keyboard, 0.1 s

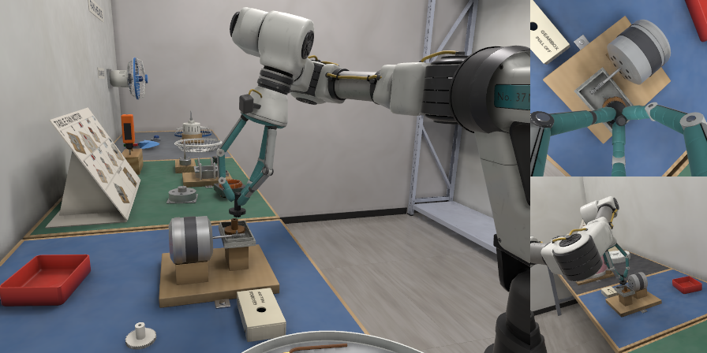R -48 211 678, -30 95 -3, -55 -15 82, 8, tips 0 -10 199, 10 6 199, -9 5 199. Camera 357, 0 24 97, 100 0 0

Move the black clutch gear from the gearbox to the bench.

> d1 f10 w21 e3 l1 x8
